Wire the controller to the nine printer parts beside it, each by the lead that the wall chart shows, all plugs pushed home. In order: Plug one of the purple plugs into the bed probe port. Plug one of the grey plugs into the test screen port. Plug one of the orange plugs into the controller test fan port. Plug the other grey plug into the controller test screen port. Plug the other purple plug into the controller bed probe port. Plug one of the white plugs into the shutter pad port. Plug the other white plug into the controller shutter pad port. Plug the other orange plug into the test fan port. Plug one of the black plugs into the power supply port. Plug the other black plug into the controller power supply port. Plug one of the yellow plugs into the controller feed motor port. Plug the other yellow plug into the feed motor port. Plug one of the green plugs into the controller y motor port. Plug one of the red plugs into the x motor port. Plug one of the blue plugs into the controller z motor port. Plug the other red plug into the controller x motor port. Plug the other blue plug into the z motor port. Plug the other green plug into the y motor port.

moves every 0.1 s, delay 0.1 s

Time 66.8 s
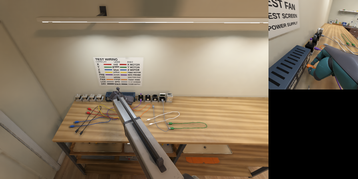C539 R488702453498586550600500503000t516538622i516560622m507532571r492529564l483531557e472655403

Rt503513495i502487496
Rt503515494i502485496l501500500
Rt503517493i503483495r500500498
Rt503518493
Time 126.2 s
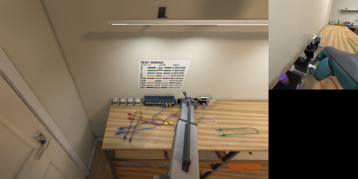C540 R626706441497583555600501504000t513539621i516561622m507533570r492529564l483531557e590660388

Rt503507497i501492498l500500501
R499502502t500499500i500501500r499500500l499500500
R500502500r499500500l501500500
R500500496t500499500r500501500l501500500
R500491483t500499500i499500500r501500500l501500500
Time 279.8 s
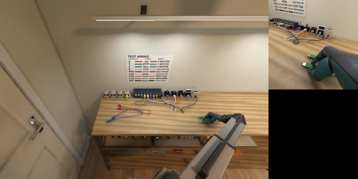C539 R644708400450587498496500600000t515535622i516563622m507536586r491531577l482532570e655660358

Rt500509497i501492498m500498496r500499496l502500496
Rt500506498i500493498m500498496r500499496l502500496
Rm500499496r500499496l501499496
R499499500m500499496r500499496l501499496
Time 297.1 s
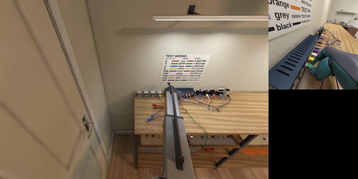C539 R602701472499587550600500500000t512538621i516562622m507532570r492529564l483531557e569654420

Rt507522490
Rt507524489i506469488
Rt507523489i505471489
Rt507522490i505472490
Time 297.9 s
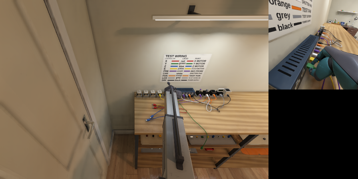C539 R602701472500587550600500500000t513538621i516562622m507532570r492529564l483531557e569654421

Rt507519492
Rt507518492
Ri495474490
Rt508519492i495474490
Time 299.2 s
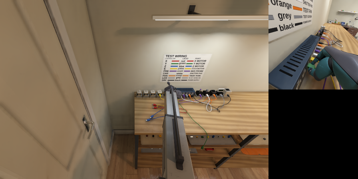C539 R602701473499586550600500501000t516538621i516562622m507532570r492529564l483531557e569654421

Rt506521490i504475491
R498502501t502507497i501491498l501500500
R499502501t500499500i499500500r499500500l499500500
R500501500i497500500r500500501l500500501
R501498497t500499500i499500500r501500500l501500500
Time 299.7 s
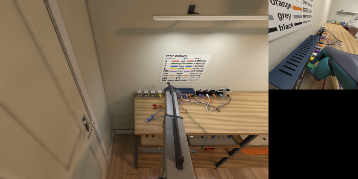C539 R601701473499586550600500501000t516537621i517564623m507532570r492529564l483531557e569654421

R500486492500499500500t500499500i499500500r501500500l501500500
R497474487500497500500t500497500i499502500r500500499
R491474485500493500500t499495500i499503500m500500503r499500502l500500502
R485480485500488500500i500501500r499500503l500499505
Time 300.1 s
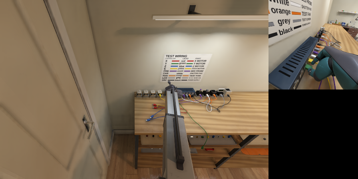C539 R601696469498586550600500503000t516535622i516565623m507532570r493529565l483531557e569649416

R477487484500480500500t500494500i500503500m500502510r499501509l500501507
R469492483500474500500t500493500i500505500m500501507l500500507
R466495483500471500500i500504500m500500508r499501506l500502508
R466497484500471500500m499501506
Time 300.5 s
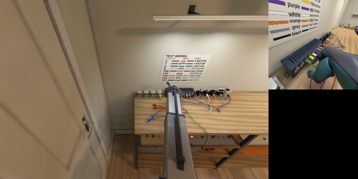C539 R589689461483587547594500535010t515527622i515570623m507533579r492530573l483531564e568643400

R465501483500470500500r500501503l500502505
R463504482500468500500r500501502l500501502
R462506482500467500500m500501502l500501502
R463508483500468501500m500501502l500500502
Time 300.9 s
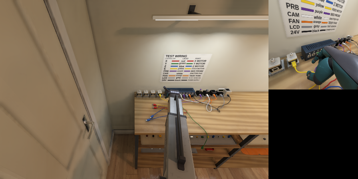C539 R575689454467587536573499568013t515525622i516571623m506534584r491531577l482532569e568643391

R468510486500472501500m500501502
R474513489500478501500m500502502
R482516493499485501500
R490518497499491501500
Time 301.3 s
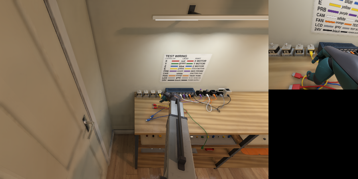C539 R561693447456587521541499591013t515525622i516571623m506535586r491531578l482532570e569646387

R496513499
R499507500500498501500
R499503500
hold
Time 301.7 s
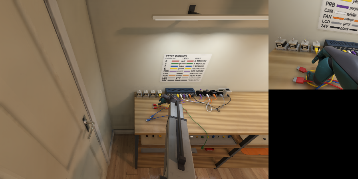C539 R558698446453587517533500594014t515525622i516571623m506537587r491531578l482532570e569651387

hold
hold
R494508503t500503500
R487515506i500498500
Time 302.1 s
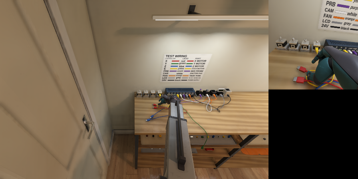C539 R558699446453587516533500594014t515525622i516571623m506537587r491531578l482532570e569651387

R485518507
R487518505t500503500i500496500
R491515504t500506500i500494499
R495511502t499509500i500492499
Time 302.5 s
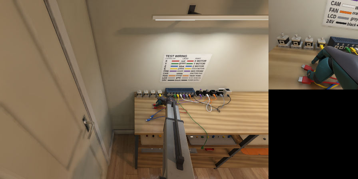C539 R552706448453587516533500595008t516529622i516568623m506537587r491531578l482532570e565657390

R497508501t499500500i499500500
R499505501t500504498i500497500m500499498r500499498l501500499
Rt501510496i501490498m500498496r500499496l501499496
R500500501t502515494i503483496m500498496l502499496
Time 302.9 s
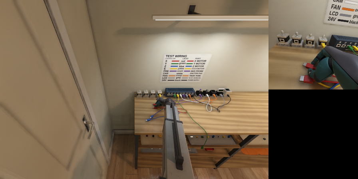C539 R551709449453587516533500594001t516534621i516563622m506536586r491531578l482532569e564660390

R500500501t501511496i502488497m500498496r500499496l502499496
Rt500508498i501492498m500498496r500499496l502500496
Rt500506499i500494499m500498496r500499496l501499496
Rm500499496r500499496l501499496
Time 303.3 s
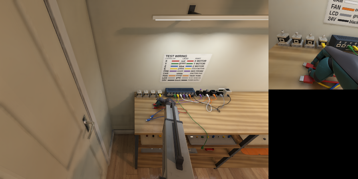C539 R552709449453587516533500594000t516535621i516562622m506534581r492530573l484531564e564660390

Rm501499496r500499496l500500497
R499501500m501499496r500499496
Rm500499496r500499496l500501498
R499500501t500507498i501492498m500500496r500500496
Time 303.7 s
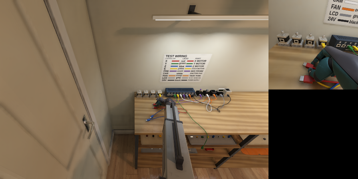C539 R551709448453587516533500594000t516536621i516562622m507532576r492529569l483530560e564660390

R500499501t501509497i502490498m500500497l500500498
R500498501t501507498i501492498m500500497r500500497
R500496500i501493499r500500497
R499493500
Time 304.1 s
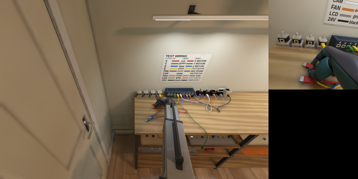C539 R551708449453587516533500595000t515535621i516562622m507532572r492528566l483531557e564659390

R500489501i501494499r500501498l501500501
R500487501
R500485500
R499484500
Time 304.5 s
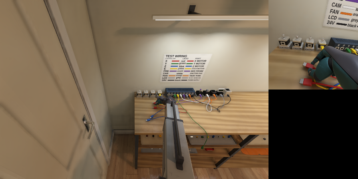C539 R552704449453587516533500594000t515535621i516562622m507532571r492529565l483531557e564656390

R499486501
R500490501
hold
hold
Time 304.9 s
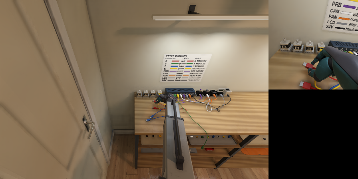C539 R551698449453587516533500594000t515535621i516562622m507532571r492529565l483531557e564651390

hold
R486500503499512500500
R472499506499524500500
R465498508500529500500t502509497
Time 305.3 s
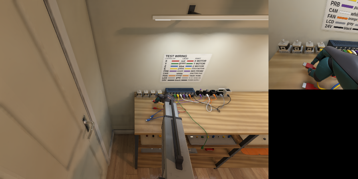C539 R548698449455587521544501590000t515535621i516562622m507532571r492529565l483531557e560650389

R465497509501529500500t502511496i501492498
R466497508501528500500t502512495i501490497m500500499
R468498508500527500500t502513495i502487497
R468498509500528499500t502514495i503485496r500500498
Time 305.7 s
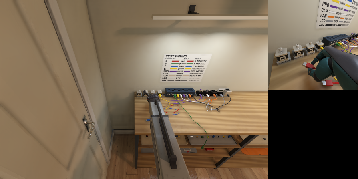C539 R533697454469587539579501561000t516536621i516563622m507532571r492529565l483531557e529649391

R466498510500529499500t502515494i503482495l501500500
R465497510501530499500
R466498510500529500500
R471500510500525500500i502483495r499500498
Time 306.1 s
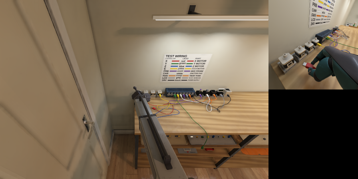C539 R519696458488587549597500522000t516536621i516562622m507532571r493529564l484531557e504649401

R477503511500520500500
R485507512500513500500
R492511512499507500500t502513495i502486496m500500499l500500501
R497511511t501508497i501492498
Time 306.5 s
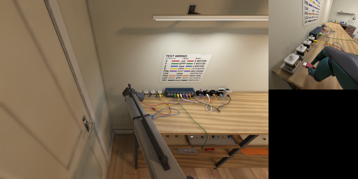C539 R513698462499586550600500502000t516536621i516562622m507532570r492529564l483531556e494651409

R499509510t501506498i501494499
R500505507m500500501
R501502504r500501499
R501501501l501500502
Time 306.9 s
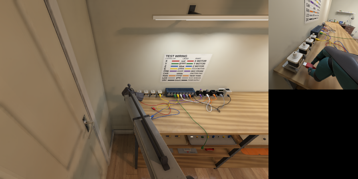C539 R512701465499587550600500501000t516536621i516563622m507532570r492529564l483531557e492654414

hold
hold
hold
hold
R501499503
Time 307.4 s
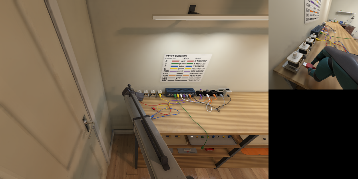C539 R512702465499587550600500501000t516536621i516562622m507532571r492529565l483530557e492654414

R502499506
R502499506
R501499505
R500500505
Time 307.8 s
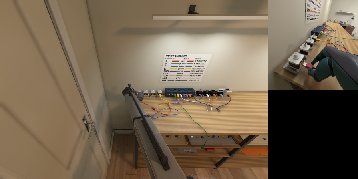C539 R513701467499587550600500501000t516536621i516562622m507532571r492529565l483530557e493654416

R500500504
R501500504
R501500503
R500500502
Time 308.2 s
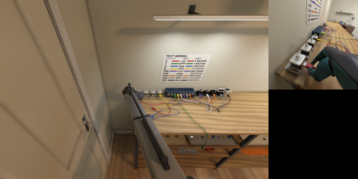C539 R513701469499587550600500501000t516536621i516562622m507532571r492529565l483530557e493654417

hold
hold
Rt502509497i501491498
Rt502511496i502490498l501500500
Rt502512495i502488497m500500499
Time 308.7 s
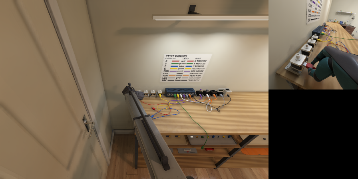C539 R513701469499587550600500501000t516536621i516562622m507532571r492529565l483530557e493654418

Rt501507498i501493499r500500498
Rt502508497i501491498
hold
R500500503t502512495i502487497m500500501
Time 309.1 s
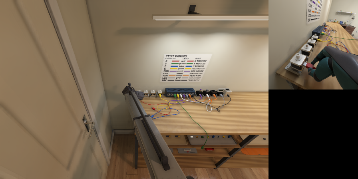C539 R513701469499587550600500501000t516536621i516563622m507532570r492529564l483530557e493654418

R500500505t502513495i502486496
R500501506t502516493i502483495m500501500
R499501507t503519492i503479494m500500499
R499501507t504522490i504476492
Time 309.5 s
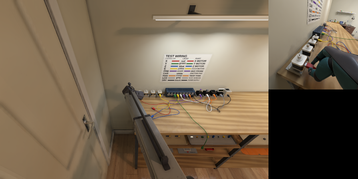C539 R513701471500587550600500501000t515537620i516563622m507533570r492529564l483530557e492654420

R498501507t505524488i505472490
R498502508t506526486i506470488
R498502509t506527485i506468487
R498502507
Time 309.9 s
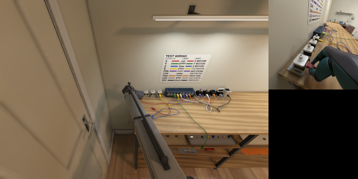C539 R512701472500587550600500500000t515538620i516563622m507532570r492529564l483530557e492654421

Rt506526486i506469488
hold
Rt506525487i506470489
Rt505524488i505471490
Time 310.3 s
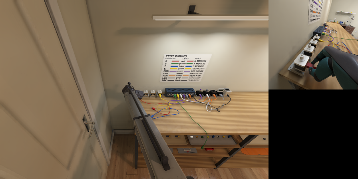C539 R512701473500587550600500500000t515538620i516563622m507532570r492529564l483530557e492654422

hold
Rt506522489i505473491
Rt505522489i504475491
Rt504516493i503481495
Rt501506498i500493499r500500499
R500502504t500499500i497500499r500500499l500500499
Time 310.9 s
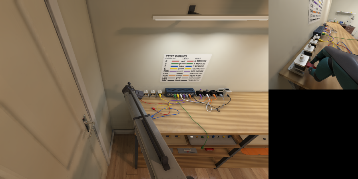C539 R512701473500587550600500500000t515538620i518563623m507532570r492529564l483530557e492654422

R501502501i499500500r499500500l499500500
R501499498t501499500i500501500r499500500l500500501
R502488493500499500500r500500501l501500501
R502478487500498500500t500498500i500502500r501500500l501500500
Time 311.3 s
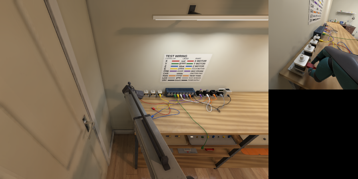C539 R513701472499587550600500501000t515536621i516565623m507532570r492529564l482530557e492654421

R505476481500493500500t500494500i499504500m500500504r500500503l501500504
R508481477500487500500t500495501i500501500m500501507l500500505
R512489475500481500500t500493501i500503500m500500509r499501510l500501510
R514496473500477500500t500493501i500503500m499502510l499501506
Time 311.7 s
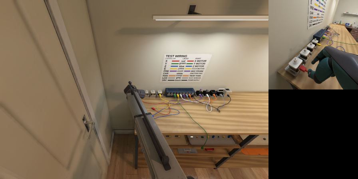C539 R515692463492587549599500515004t515531621i515567623m507533575r492529568l483530560e497646410

R516501472500475500500m499502506r499501506l500501504
R517501471500473500500m499503506r499501503l500501502
R517501469500471500500m500501503r500501503l500501505
R518502467500469500500m500501503l500501505
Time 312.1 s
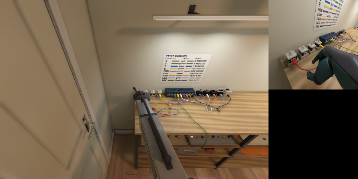C539 R520692450475587542586500552013t515525622i515570623m506535584r491530576l482531566e513645391

R518502468500469500500m500501502l500501502
R518501470500470501500m500501502l500501502
R518501469500470501500
R518502468500469500500l500500501
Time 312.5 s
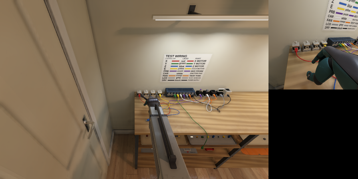C539 R527692436459587527554500584014t515524622i515570623m506536586r492531578l482532570e533645375

R516502470500470500500
R515501472499471501500
R514501473499472501500
R513502474500473501500
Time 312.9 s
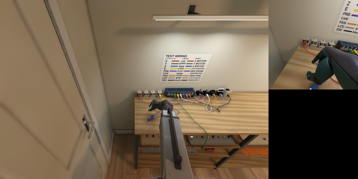C539 R535693420451587505509499600014t515524622i515570623m506536587r492531578l482532570e555645366

R512505476499474501500
R510508479499477501500
R507512486499484501500
R504514493499491500500
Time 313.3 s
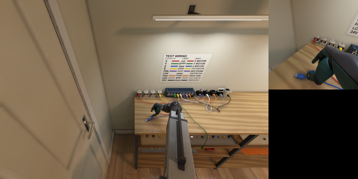C539 R539695411451587491480499598014t515524622i515570623m506536587r492531578l482532570e564647366

R501510497
R500505499
hold
R500501501
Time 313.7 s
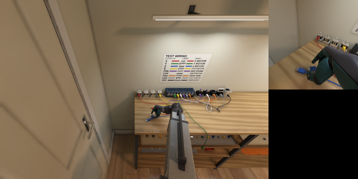C539 R539698409452587488475499597014t515524622i515570623m506536587r492531578l482532570e566650367

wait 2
R500500501
hold
R499501501499499500500t500501500
R495506499499498500500t500502500i500499500
R491511497500497501500t501508498i501493499m500499498r500500498l501500499
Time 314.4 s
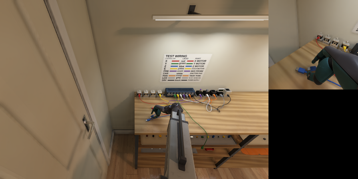C539 R539699409452587487474500597013t515525622i515570623m506536587r492531578l482532570e566650367

R489514496500496501500t500501500i500498500m500501500r499500500l500500501
R488514496500496500500t500504499i500496499m500500499r500500499l501500500
R490513497499497500500t499497501i499504500m500501501r499500500l500500501
R492512498t500500501i500501500
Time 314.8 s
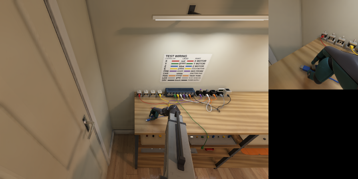C539 R534705407452586484469500595007t515529621i515566622m506536586r491531578l482532570e564655367

R495511498500499500500t501505499i501496500m500499499r500500498l501500499
R497508499t500502500i500502500m500499500r501500500l501501501
R498505500t500504500i499500500
R499504501i500498500m500501501
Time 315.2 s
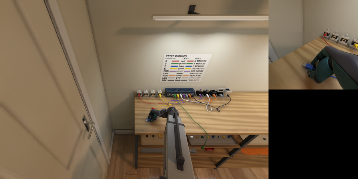C539 R532709406452586484468500595005t515531621i516566622m506536586r492531578l482532570e562658367

R500502501t500503501i501493500r499500500
R500501501t499503500i501492499
Rt499504500i500498500
R499502501t499502499i500499500r500500499
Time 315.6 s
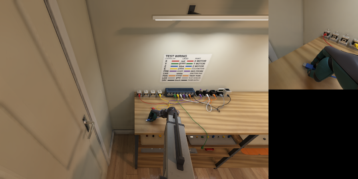C539 R532709406452586484468500595001t516532622i516561622m506537587r491531579l482533571e562659367

Rt500509497i501493498m500499498r500499497l501499498
Rt500515494i502485496m500498496r500499496l501499496
Rt501518493i503482494m500498496r500499496l502499496
Ri503483495m500498496r500499496l502499496
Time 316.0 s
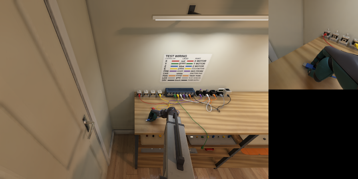C539 R532709406452586483468500595000t516534621i516560622m506535584r491531576l482532568e562659367

Rm500498496r500499496l502500496
R500500501m500498496r500499496l501499496
Rm500499496r500499496l501499496
R500498501t500514495i501486496m500499496r500499496l501499496
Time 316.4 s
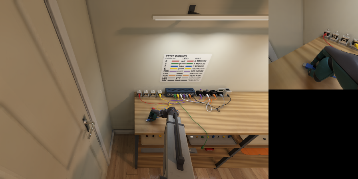C539 R532709406452586484468500595000t516534621i517560622m506533579r491530572l483531563e562659367

R500496501t500509497i501492498m501499496r500499496
R500493501t500507498i501494499m501499496r500499496
R499489501m500499496r500499496l500501499
R499486501m500500497r500500496
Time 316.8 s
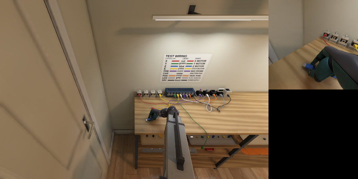C539 R532707406452586484468500595000t515533622i517560622m507532575r492528569l484530559e562657367

R500485500t501509497
R500485500
R500487501
R500491501
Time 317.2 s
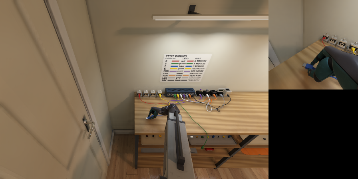C539 R532699406453586484468500595000t515533622i517560622m507532572r492528566l483531558e562651367

R500495501
hold
hold
hold
R513500511500512500500
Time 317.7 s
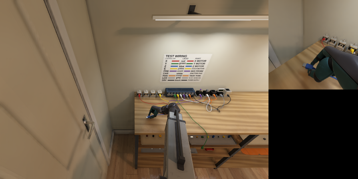C539 R532698406452586484468500595000t515533622i517560622m507532572r492528566l483531558e562650367

R527499522500524500500
R533498526500528500500t502510497m500501499r500501497
R532499525500528500500t503512496i501492498l501500500
R532499526500529500500t503513495i501490497m500500498
